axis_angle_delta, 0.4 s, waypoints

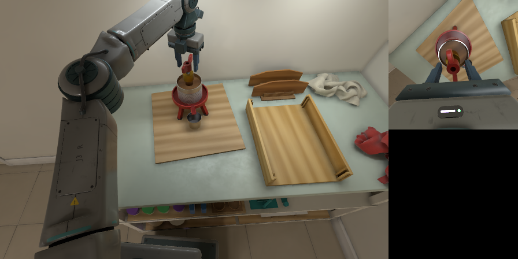R 738 -52 1016, 0 0 -100, -37 -93 0, 56. Camera 151 -135 1470, 56 7 -83, 7 -100 -4

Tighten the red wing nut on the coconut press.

position: 0.0 -0.1 0.0; rotation: -0.16 0.18 -0.97 2.1; gripper: 10.0
